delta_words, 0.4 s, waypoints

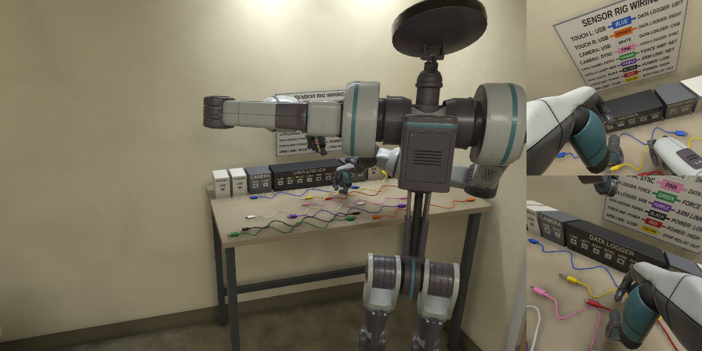R 336 783 1801, -25 96 -8, -29 0 96, 9, tips 24 37 133, 26 79 135, 9 54 93. L 244 600 1826, 23 97 10, 40 0 -92, 11, tips 24 -36 134, 26 -81 135, 8 -54 93. Base. Camera 817, -1 36 93, 100 2 0

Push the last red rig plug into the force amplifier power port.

R left 15 down 20 away 1 ccw 2 close 1t500501500i500500500m500500500 L right 0 open 1t500501500i500500500m500501500 B500500500
